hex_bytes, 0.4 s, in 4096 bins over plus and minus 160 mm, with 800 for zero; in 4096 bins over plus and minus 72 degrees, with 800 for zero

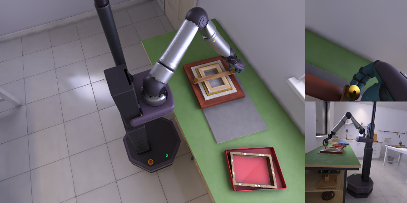R 503 1072 756, -1 100 1, 100 1 9, 22, tips 15 28 124, 24 65 125, 6 64 124, -10 43 56, -22 42 51. Base. Camera 1989, -4 90 44, 100 4 0

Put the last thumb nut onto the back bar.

7FC800801806800A89EE7800800800800800800800800800800800800800800800800800800
